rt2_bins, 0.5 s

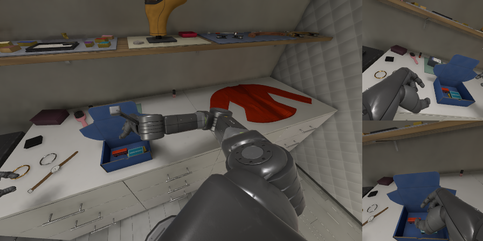R 465 -132 1023, 45 53 -72, 77 -64 1, 17, tips 15 24 125, 15 70 126, 7 43 74, -10 40 66, -21 39 60. L 512 197 1021, -14 -79 -60, -99 17 1, 17, tips 15 -24 125, 15 -69 125, 6 -44 74, -10 -40 66, -22 -39 59. Base. Head -46 43. Camera 62 -58 1412, 50 -53 -69, -71 -70 2

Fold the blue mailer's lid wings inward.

0 128 128 128 128 128 128 209 128 128 128 128 128 128 128 128 128 128 128 128 128 128 128 128 128 128 128 128 128 211 128 128 128 128 128 128 128 128 128 128 128 128 128 128 128 152 162 84 128 128
